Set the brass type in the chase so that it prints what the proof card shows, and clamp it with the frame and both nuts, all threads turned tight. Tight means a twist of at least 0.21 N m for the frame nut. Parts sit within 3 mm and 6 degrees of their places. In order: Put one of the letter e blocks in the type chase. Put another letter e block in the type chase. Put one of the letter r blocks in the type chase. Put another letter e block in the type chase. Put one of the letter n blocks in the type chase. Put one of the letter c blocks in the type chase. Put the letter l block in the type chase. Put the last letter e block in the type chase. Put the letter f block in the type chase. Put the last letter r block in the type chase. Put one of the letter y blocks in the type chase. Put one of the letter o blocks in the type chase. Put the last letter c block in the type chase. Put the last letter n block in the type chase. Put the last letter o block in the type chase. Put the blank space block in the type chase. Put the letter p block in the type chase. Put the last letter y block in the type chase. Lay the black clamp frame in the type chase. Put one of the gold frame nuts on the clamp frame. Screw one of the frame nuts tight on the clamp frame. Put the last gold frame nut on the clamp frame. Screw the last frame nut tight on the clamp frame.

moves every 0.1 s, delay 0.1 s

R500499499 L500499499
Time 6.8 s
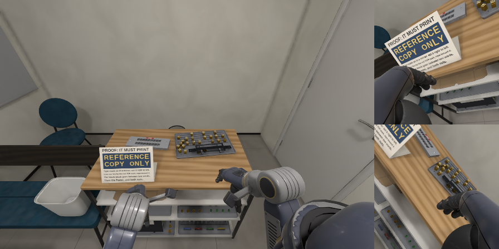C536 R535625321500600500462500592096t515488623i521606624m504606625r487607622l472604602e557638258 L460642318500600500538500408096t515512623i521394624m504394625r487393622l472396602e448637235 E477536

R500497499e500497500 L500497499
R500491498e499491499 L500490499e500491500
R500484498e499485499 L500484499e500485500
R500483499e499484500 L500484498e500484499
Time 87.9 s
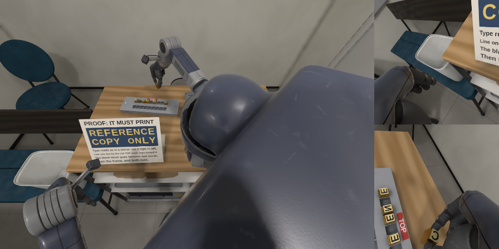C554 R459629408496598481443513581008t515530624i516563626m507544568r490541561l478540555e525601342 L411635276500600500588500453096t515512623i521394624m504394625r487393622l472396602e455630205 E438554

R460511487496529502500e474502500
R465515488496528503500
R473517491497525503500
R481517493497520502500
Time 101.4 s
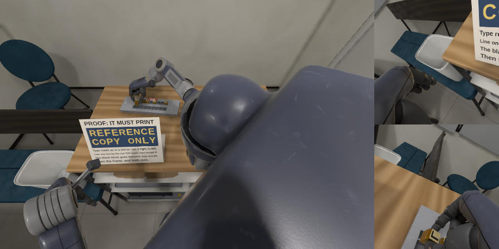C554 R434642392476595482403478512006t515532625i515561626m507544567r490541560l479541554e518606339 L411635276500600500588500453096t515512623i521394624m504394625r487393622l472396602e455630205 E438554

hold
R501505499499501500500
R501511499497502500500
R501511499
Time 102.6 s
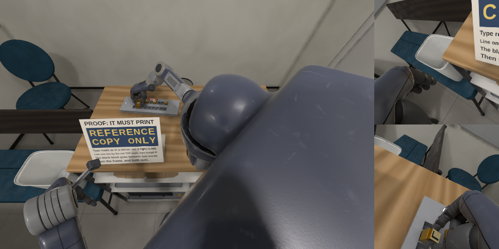C554 R435648392482597485402484514005t515533625i515562626m507544567r490541560l479541554e517607339 L411635276500600500588500453096t515512623i521394624m504394625r487393622l472396602e455630205 E438554

R495503496506500485500
R497503497504500491500
R499502498
hold
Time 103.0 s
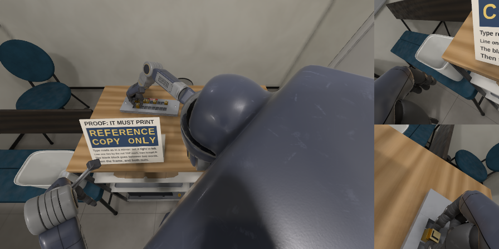C554 R433650391499600493401500513005t515533625i515562626m507544567r490541560l479541554e516604341 L411635276500600500588500453096t515512623i521394624m504394625r487393622l472396602e455630205 E438554

hold
R500499499
hold
Rt501504499i501495498
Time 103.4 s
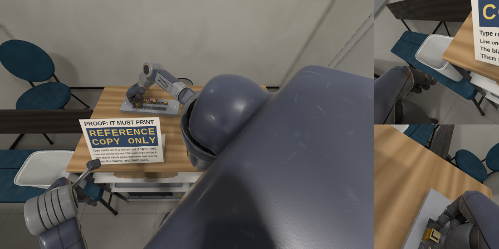C554 R433650391499600493401500513005t515533625i515562626m507544567r490541560l479541554e516604341 L411635276500600500588500453096t515512623i521394624m504394625r487393622l472396602e455630205 E438554

Rt500501500i500498500
Rt500499500i500501500
Rt500498500i500502500
Rt500497500i500504500
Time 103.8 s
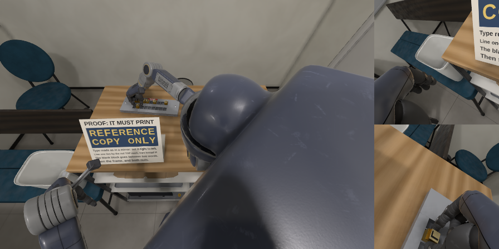C554 R433650391499600493401500513007t515531625i515563626m507544567r490541560l479541554e516604341 L411635276500600500588500453096t515512623i521394624m504394625r487393622l472396602e455630205 E438554

Rt500496500i499505500
Rt500496500i499503500m500500502r500500502l500500502
Ri500501499r500499504
Rr500499505
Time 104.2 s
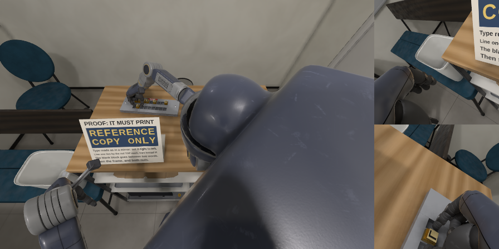C554 R433650391499600493401500513013t515527625i515567626m507544568r490541561l478541555e516604341 L411635276500600500588500453096t515512623i521394624m504394625r487393622l472396602e455630205 E438554

Ri500499500m499500502l500500502
Rm499500502r500500502
R500495498m500500502r500500501l500500502
R500489498m500500502r500500501
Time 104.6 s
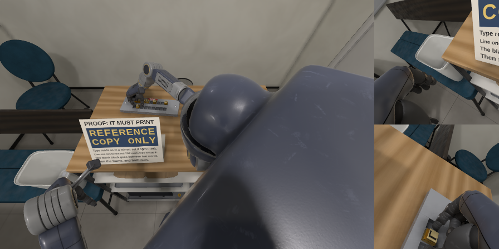C554 R433650391499600493401500513014t515527625i515567626m506544570r490540565l478541557e516604341 L411635276500600500588500453096t515512623i521394624m504394625r487393622l472396602e455630205 E438554

R501482499t500501500m500500502l500499501
R502479499m500500502
R509482499500499500500m500500502
R518487500500498500500m500500502l501500501
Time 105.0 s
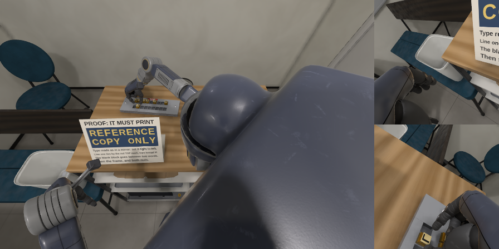C554 R434643391499600493401500513013t515528625i515567626m506544573r490540566l478540559e516603342 L411635276500600500588500453096t515512623i521394624m504394625r487393622l472396602e455630205 E438554

R529491500501496500500e519499498
R538494500501496500500l501499501e524501496
R545495500501496500500
R548496500501496500500
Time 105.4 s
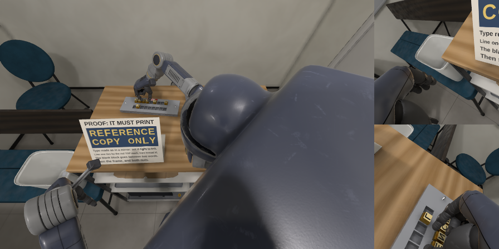C554 R448640392499600495400500508012t515528625i515566626m506544574r490540566l479539560e525603341 L411635276500600500588500453096t515512623i521394624m504394625r487393622l472396602e455630205 E438554

R550498501501496500500
R550499501500495499500
R550499501500495499500
R551500501501496500500e523499490
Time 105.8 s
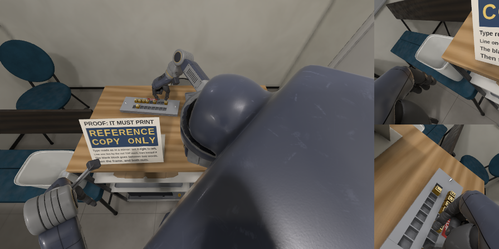C554 R470639393500600496400500501012t515528625i515566626m506544574r490540566l479539560e535605336 L411635276500600500588500453096t515512623i521394624m504394625r487393622l472396602e455630205 E438554

R551502501501496500500e522498490
R550502501501496499500e519497492
R548503501501496499500
R546505501501496500500
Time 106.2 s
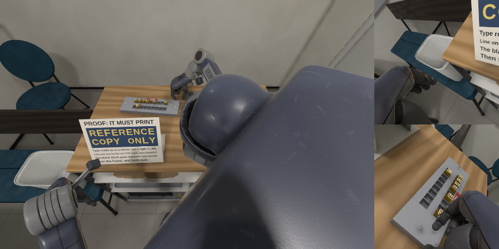C554 R492640394500600498400500495012t515528625i515566626m506544574r490540566l479539560e545605331 L411635276500600500588500453096t515512623i521394624m504394625r487393622l472396602e455630205 E438554

R539505501501496500500
R530505500501496500500
R520505499501496499500
R513505499
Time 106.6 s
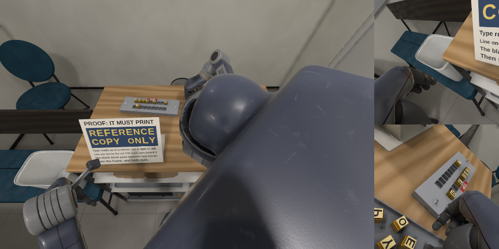C554 R508643394499600500401499489012t515528625i515566626m506544574r490540566l479539560e550604328 L411635276500600500588500453096t515512623i521394624m504394625r487393622l472396602e455630205 E438554

R506503499500499500500
hold
hold
hold
hold
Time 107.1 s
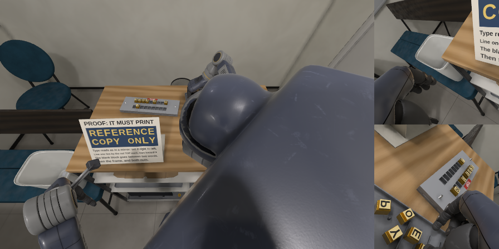C554 R510644394500600500401500487012t515528625i515566626m506544574r490540566l479539560e550604328 L411635276500600500588500453096t515512623i521394624m504394625r487393622l472396602e455630205 E438554

R501504492
R502510486
R502513488
R502513493
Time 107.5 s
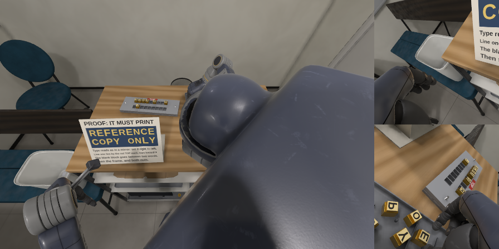C554 R510648391500600500401500487012t515528625i515566626m506544574r490540566l479539560e550607324 L411635276500600500588500453096t515512623i521394624m504394625r487393622l472396602e455630205 E438554

R501511496e501502497
R500509498
hold
hold
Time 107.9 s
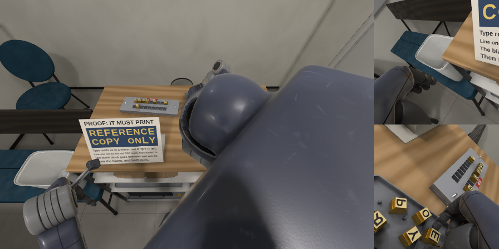C554 R510652390500600500401500487012t515528625i515566626m506544574r490540566l479539560e551608323 L411635276500600500588500453096t515512623i521394624m504394625r487393622l472396602e455630205 E438554

Rt500506500i500494500
R501499499i500493500
Rt500507499i501493499
Ri501495498
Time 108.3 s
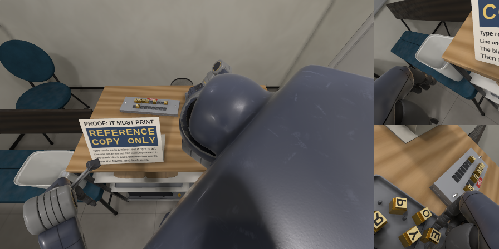C554 R511652390500600500401500487006t515532625i515562626m506544574r490540566l479539560e551608323 L411635276500600500588500453096t515512623i521394624m504394625r487393622l472396602e455630205 E438554

Rt501505498i501493498m500500497r500500498l500500498
Ri501494498r500500497
Rm500500497r500500497l501500497
Rm500500497r500500497
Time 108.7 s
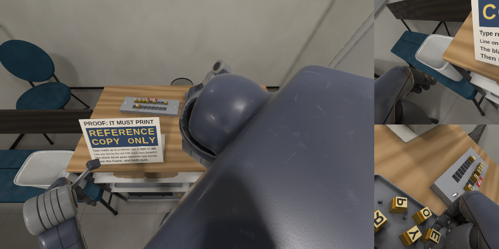C554 R511652390500600500401500487006t515532624i516561625m506544571r490540564l479539557e551608323 L411635276500600500588500453096t515512623i521394624m504394625r487393622l472396602e455630205 E438554

Rm500500497l501501498
hold
Ri500496499m500500498r500501498l500501498
R500496498
R500492498
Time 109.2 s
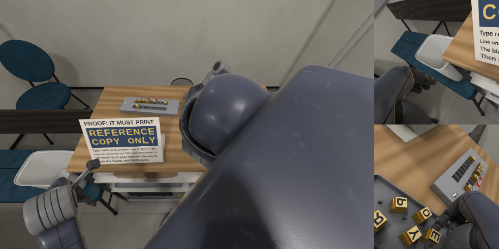C554 R511652390500600500401500487006t515532624i516561625m507544568r490540561l479540555e551608323 L411635276500600500588500453096t515512623i521394624m504394625r487393622l472396602e455630205 E438554

R500486499
R500480499
R500481499500502500500
R500487500500507500500
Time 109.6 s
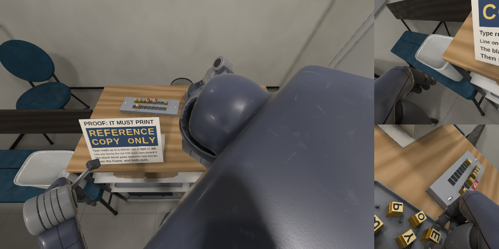C554 R510646390500600500401500488006t515532624i515561626m507544568r490540560l479540554e552607324 L411635276500600500588500453096t515512623i521394624m504394625r487393622l472396602e455630205 E438554

R498492502500512500500
R495494504500516500500e490512493
R493494506500521500500e481519491
R492494507500525500500e475522490
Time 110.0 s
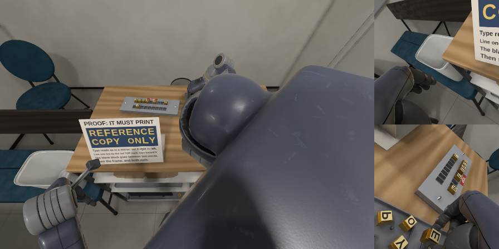C554 R509643391500600500400500504006t515532624i515561626m507544568r490540560l479540554e550610322 L411635276500600500588500453096t515512623i521394624m504394625r487393622l472396602e455630205 E438554

R492495508501528500500e471522489
R492496509501530499500e471520489
R492497508500530499500e477516490
R492497508500530500500e484511490
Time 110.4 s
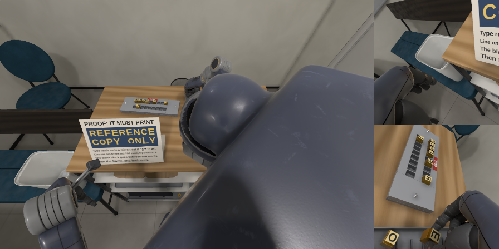C554 R506641395500600500411500545006t515532624i515561626m507544568r490540560l479540554e538619317 L411635276500600500588500453096t515512623i521394624m504394625r487393622l472396602e455630205 E438554

R492496509500530500500e488508491
R491497509501530500500e489507493
R491498508501531500500
R490498508500531500500
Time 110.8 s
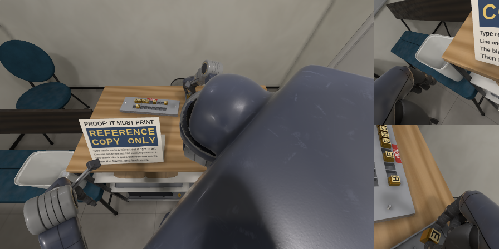C554 R502640400500600500440500580006t515532624i515561626m507544568r490540560l479540554e532623313 L411635276500600500588500453096t515512623i521394624m504394625r487393622l472396602e455630205 E438554

R491497509500530500500
R491498509500530500500
R492499508500531500500
R492499508500531499500
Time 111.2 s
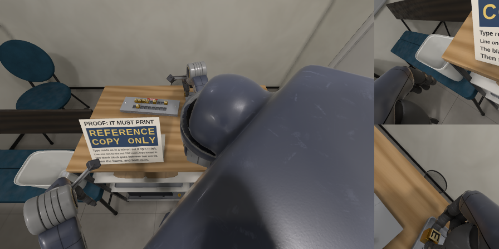C554 R497640405500600499489501599006t515532624i515561626m507544568r490540560l479540554e525624315 L411635277500600500588500453096t515512623i521394624m504394625r487393622l472396602e455630205 E438554

R491499509501530499500
R491499509501530500500e488491519
R492500509500531500500e487488522
R492500509500531500500
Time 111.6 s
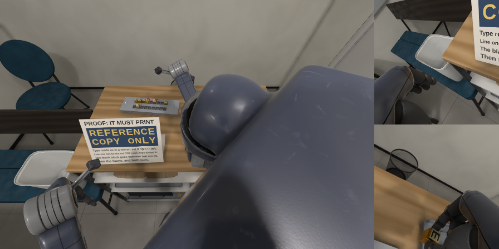C554 R494640409500600500529500596006t515532624i515561626m507544568r490540560l479540554e521622320 L411635277500600500588500453096t515512623i521394624m504394625r487393622l472396602e455630205 E438554

R491500509500531500500
R491500508500530500500
R492501508501530500500
R493502508501529500500
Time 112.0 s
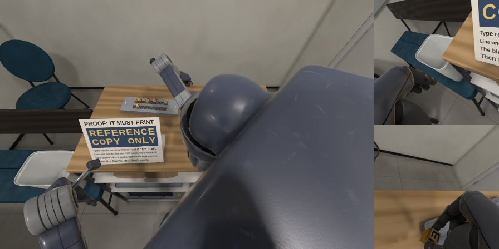C554 R490641413500600499574501568006t515532624i515561626m507544568r490540560l479540554e509613333 L411635276500600500588500453096t515512623i521394624m504394625r487393622l472396602e455630205 E438554

R494502506500526500500
R495503504500523500500
R497503502500518500500
R498502501500514500500
